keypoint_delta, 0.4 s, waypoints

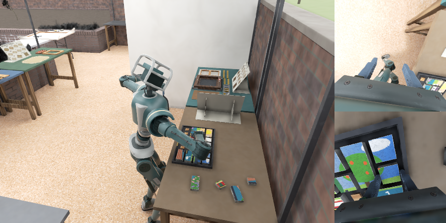R 199 1133 1262, -1 100 0, -22 0 -98, 54. L -87 937 1910, 1 100 0, 97 -1 -23, 70. Base. Camera 1983, -1 50 86, 100 1 0

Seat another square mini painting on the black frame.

R500475500500500500500500500 L500501500 B500500500
